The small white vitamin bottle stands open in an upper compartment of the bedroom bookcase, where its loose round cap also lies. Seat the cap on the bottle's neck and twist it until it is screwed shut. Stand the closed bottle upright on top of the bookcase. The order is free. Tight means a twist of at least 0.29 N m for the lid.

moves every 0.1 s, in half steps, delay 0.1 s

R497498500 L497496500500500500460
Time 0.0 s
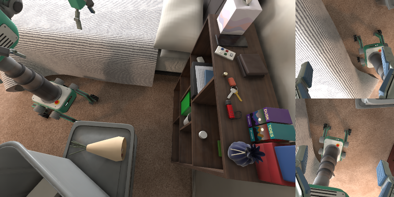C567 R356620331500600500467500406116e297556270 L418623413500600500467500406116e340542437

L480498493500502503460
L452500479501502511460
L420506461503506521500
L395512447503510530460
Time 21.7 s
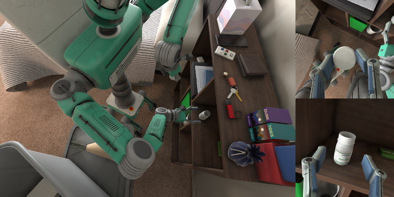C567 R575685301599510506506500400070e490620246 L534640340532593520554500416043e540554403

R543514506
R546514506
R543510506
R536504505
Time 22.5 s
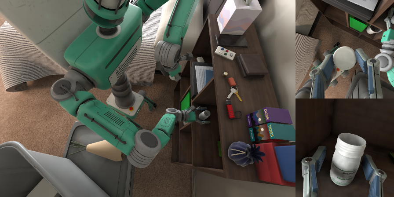C567 R591690303599510506506500400070e496625254 L534640340532593520554500416043e540554403

hold
R499496502500500500460
R499496502500500500460
R499496502500500500490
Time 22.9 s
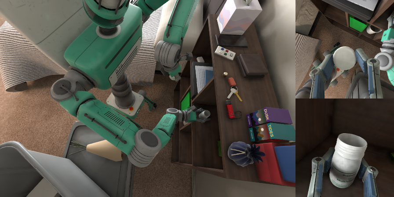C567 R591690303599510506506500400032e496625254 L534640340532593520554500416043e540554403

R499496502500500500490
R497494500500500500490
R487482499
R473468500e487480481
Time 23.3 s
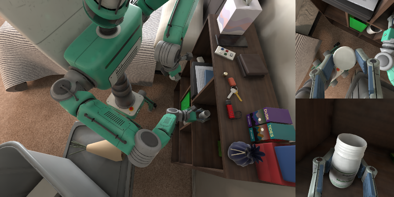C567 R591690303599510506506501400031e496625254 L534640340532593520554500416043e540554403

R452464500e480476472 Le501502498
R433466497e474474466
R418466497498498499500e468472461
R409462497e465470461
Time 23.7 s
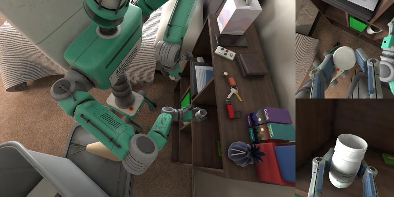C567 R581683302599511506506501400032e492619248 L534640340532593520554500416043e540554403

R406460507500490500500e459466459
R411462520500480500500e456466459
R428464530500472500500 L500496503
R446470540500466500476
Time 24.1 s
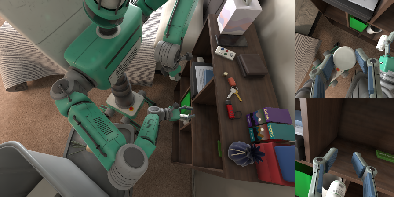C567 R561675303598511513514500401023e483612239 L534640340532593520554500416043e540554403

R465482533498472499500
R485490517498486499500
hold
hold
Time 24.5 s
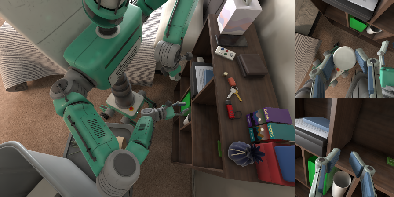C567 R553671309595511531531500405021e478607236 L534640340532593520554500416043e540554403

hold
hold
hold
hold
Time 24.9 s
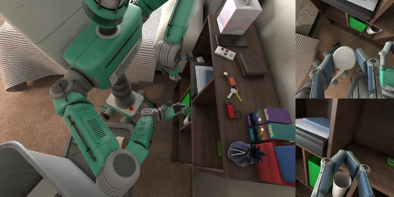C567 R553671309594511531531500405000e478607236 L534640340532593520554500416043e540554403

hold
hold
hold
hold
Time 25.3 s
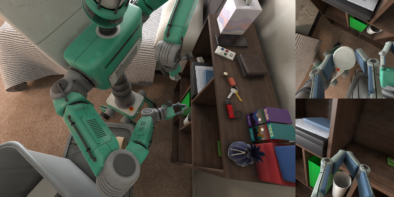C567 R553671309594511531531500405000e478607236 L534640340532593520554500416043e540554403

hold
R497498503500500500540
R493502502502496507540
R489512501503492518540
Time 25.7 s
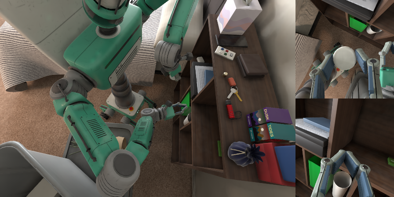C567 R553671309594511532532500405000e478607236 L534640340532593520554500416043e540554403

R486536498508486536540
R481558497512480553540
R473568497510480565538
R466570499504482571500
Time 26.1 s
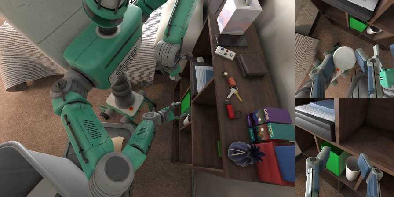C567 R550681308582536544540518410068e475602234 L534640340532593520554500416043e540554403

R462572504496484577500
R460576503488486580500
R463580500477494584500
R464586492467502589500
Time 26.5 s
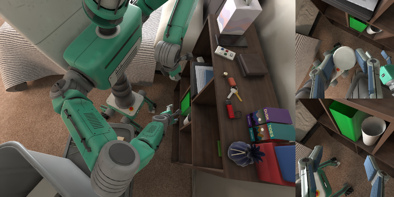C567 R541699308544576548533537413080e479592241 L534640340532593520554500416043e540554403

R462596485460516588500
R456606480457530585500
R448608481459538576500
R442600484466540563500e557602596
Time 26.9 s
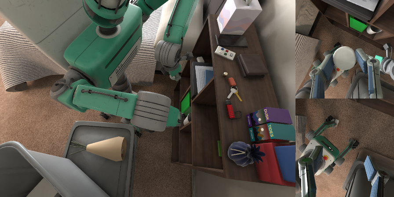C567 R533721304491597522497521402080e501589277 L534640341532593520554500416043e540554403

R450576490474532544500e532590542
R463550494483520528500e516566512
R479522497491510513500e507536504
Re503516500
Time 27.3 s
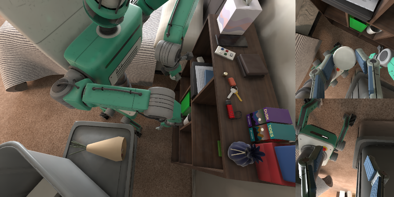C567 R523736301464593511473501404080e509606289 L534640341532593520554500416043e540554403

hold
hold
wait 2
R498498499
R498500499
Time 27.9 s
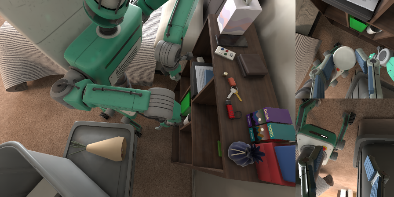C567 R523736302464593510472500404080e509608289 L534640341532593520554500416043e540554403

hold
hold
hold
B499500502
B497500509
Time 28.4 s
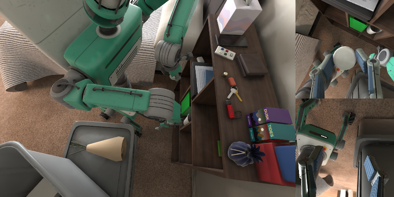C567 R523736301464593510472500404080e509608289 L534640341532593520554500416043e540554403

B495500520
B492501531
B488501541
B485501550
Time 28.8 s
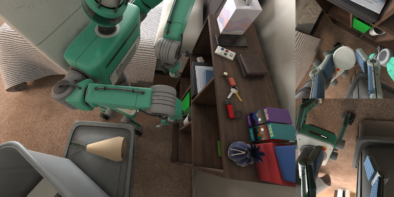C567 R525737306464593508478500402080e512608293 L534640346531593522559500419043e536554409

B484501558
B482501565
B480501571
B479501575
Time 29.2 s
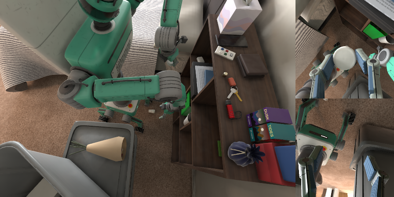C567 R529736324463593502495500400080e518608309 L531640365526593527572500430043e522554427

B478501577
B478500577
B478500577
B479501575
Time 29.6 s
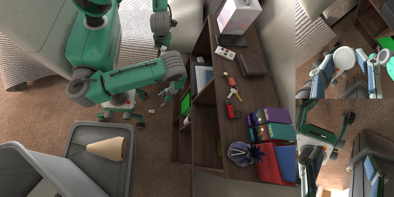C567 R529736348463593493519500402080e522608331 L521640389519593532586500449043e499554447

B480501570
B482501564
B484501558
B486501550
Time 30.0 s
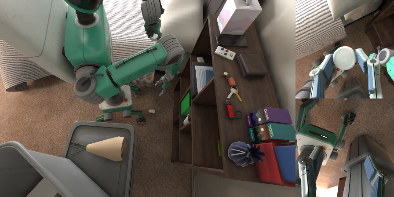C567 R524736370466593485539500408080e521608351 L508640408512593535595500469043e473554460

B488501540
B492501530
B495500519
B498500508
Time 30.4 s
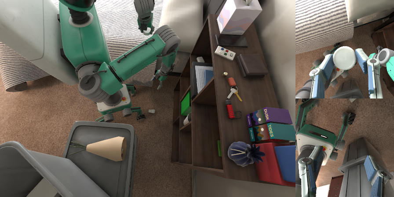C567 R519736382468593481551500414080e519608364 L498640417508593537598500481043e457554465

hold
B500500501
B499500503
B499500504
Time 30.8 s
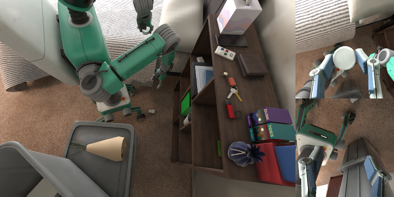C567 R519736384468593480552500415080e518608365 L497640418507593537598500483043e455554465

B498500505
B498500507
B498500508
B497500509
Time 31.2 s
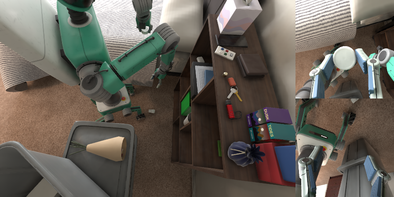C567 R518736385468593480554500416080e518608366 L496640419506593537599500484043e453554465

B497500510
B497501511
B497501512
B496500513
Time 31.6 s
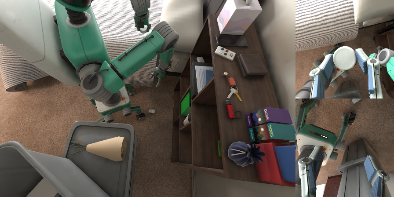C567 R516736388469593479556500417080e517608369 L493640421505593537599500487043e449554466

B496500514
B496500515
B496500516
B495501516
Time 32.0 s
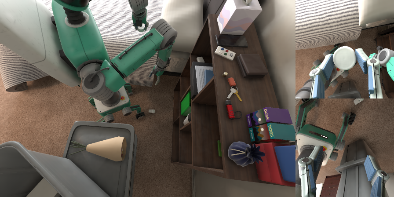C567 R514736392470593478560500420080e516608373 L489640424503593538600500492043e444554467

B495501516
B495500517
B495500517
B495501517
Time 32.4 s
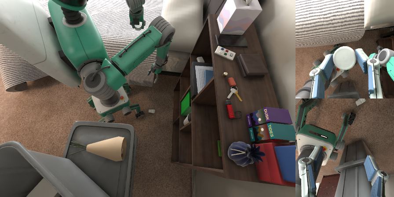C567 R511736396471593476564500423080e514608377 L485640427502593538600500497043e437554468

B495501518
B495500518
B495500517
B495500517
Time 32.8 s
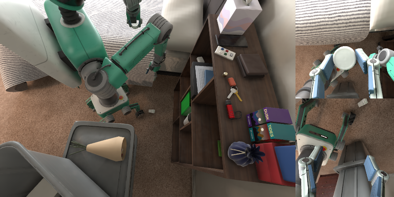C567 R508736400473593475568500426080e511608382 L480640430499593538600500502043e430554468

B496501517
B496501517
B495500517
B495500516
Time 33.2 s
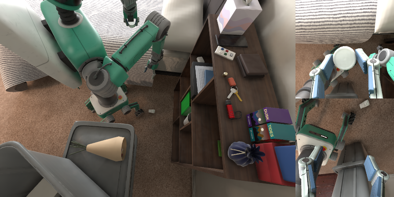C567 R504736405474593473571500430080e509608387 L475640433497593538600500507043e423554468

B496501515
B496501514
B496500514
B496500513
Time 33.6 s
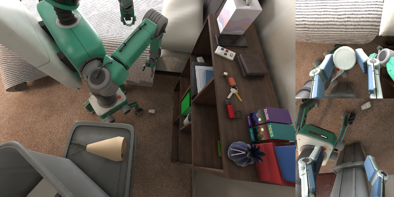C567 R501736408475593472575500433080e506608390 L470640435496593537599500512043e417554468

B497500512
B500500499
hold
hold
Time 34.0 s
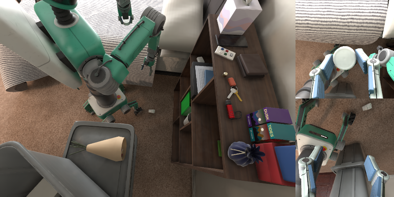C567 R499736410476593471576500435080e505608392 L467640437495593537599499514043e414554468

hold
hold
hold
hold
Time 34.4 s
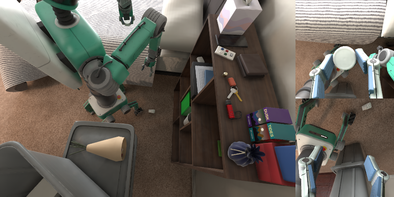C567 R500736409476593472576500435080e506608392 L468640436495593537599500514043e415554467

hold
hold
hold
hold
hold
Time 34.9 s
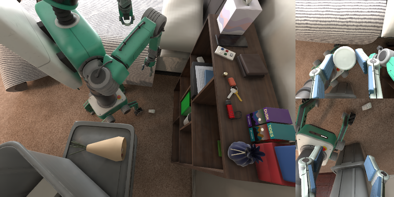C567 R500736410476593472576500435080e505608392 L468640436495593537599500514043e414554467

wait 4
Re491504508
Re478502516
Re470500519
Re470502519
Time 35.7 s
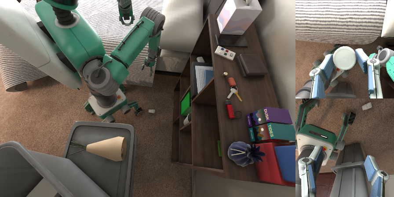C567 R500736409476593472576500435080e503608393 L468640436495593537599500514043e415554467

R500498497502498501478
R502500494504494501500
R505512488509488505500
R508528485513482509500
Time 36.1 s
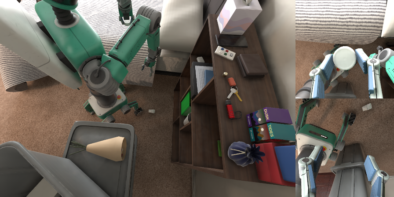C567 R500737409476593473577501436080e500607395 L468640436495593537599500514043e414554467

R510546482519472512500e559544467
R514558478525462511500e561552461
R515564474528458511500
R514566469529454509500
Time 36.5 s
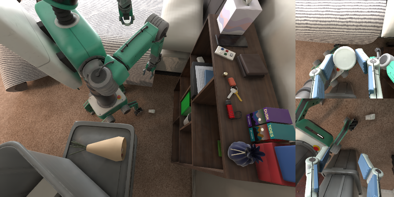C567 R502747406473594480588516455058e510615389 L468640436495593537599500514043e414554467

R515564468529450507500
R513564467527448503500
R512562468525446498500
R511560470525444496500
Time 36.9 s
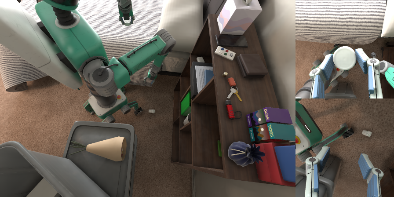C567 R506762399473596490596526495058e520628380 L468640436495593537599500514043e414554467

R511558472525444493500
R511558475525442490500
R513560477522440487500
R513562477519440485500
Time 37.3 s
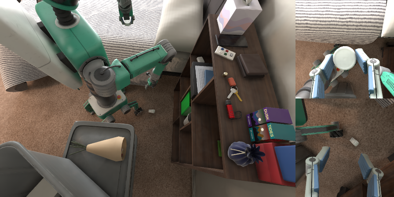C567 R508776393480598498589519541058e522640375 L468640436495593537599500514043e414554467

R516566476519438482500
R517570475517438478500
R519574469514440475500
R520578465511440472500e414584528
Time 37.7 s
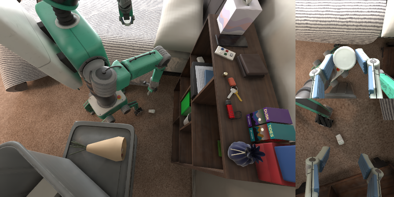C567 R512791387493600505561501579058e516653377 L469640436495593537599500514043e414554467

R521578458509440471500e401594519
R520576453505440470500e402598502
R517566456502446470500e421590484
R514552459500458473500e443572474
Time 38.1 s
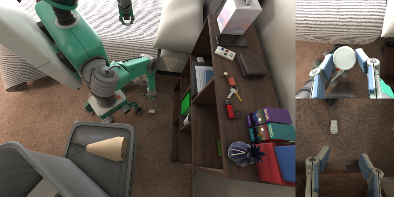C567 R516809378508599511517487598058e497672380 L468640436495593537599500514043e415554467

R509536465499470477500e459552474
R506522476498480485500e472534481
R503510487499490492500e484518488
R501502493e494508495
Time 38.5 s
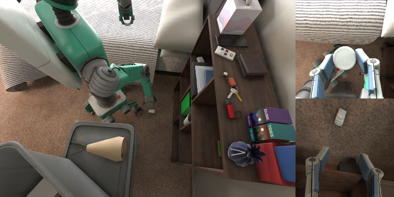C567 R518818371519597514490488599058e488684375 L468640436495593537599500514043e414554467

R500498497500500497500e498502499
hold
hold
hold
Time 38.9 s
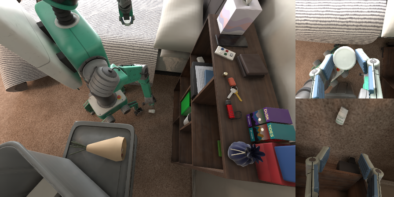C567 R518819370521597515488488599058e488685374 L468640436495593537599500514043e415554467

R500500500 L498500499
R500506500e501510498 L498506499e502512501
R500516497e503520500 L498516499e502522501
R498526499e503528500 L498526499e502532501
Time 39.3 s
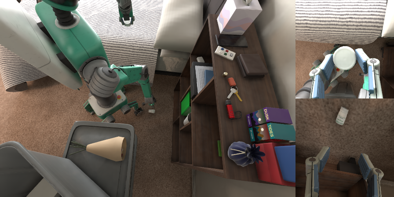C567 R518820370521597514488488599058e487686374 L468642436495593537599500514043e415555467

R500534500e501536498 L498534499e502540501
R500542500e501544496 L498542499e504544501
R500550500e501552487 L498550499e507546501
R500544500e499546492 L500546497e506544500
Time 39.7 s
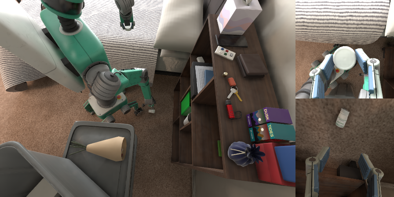C567 R518830370521597514488488599058e488694374 L468651436495593537599500514043e415563467

R500536497e501540498 L500538497e503542500
R498536499e503540500 L498536499e502542501
R500538500e501542498 L497538497e500544503
R500540500e501542498 L498538499e502544501
